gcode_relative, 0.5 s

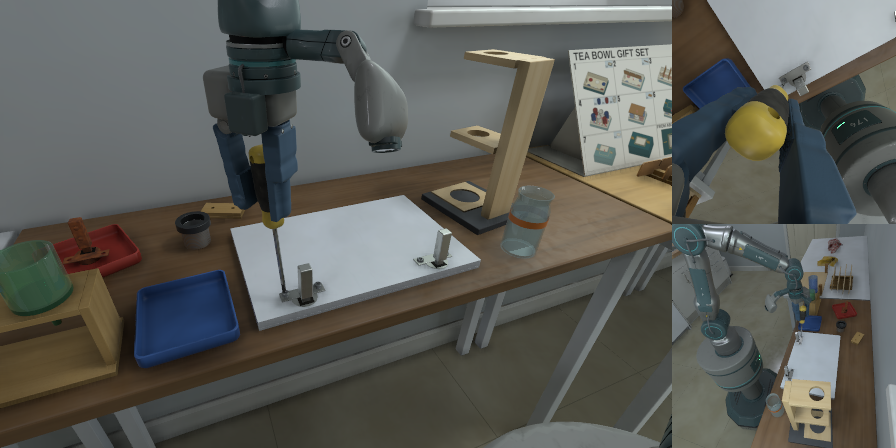R 448 79 165, 0 0 -100, -81 -58 0, 30. Base. Camera 88 210 378, 73 -43 -53, -50 -86 1

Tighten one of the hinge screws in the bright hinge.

G91 G1 X1.0 Y0.1 Z-9.0 A0.1 B0.1 C-11.4 S20.4
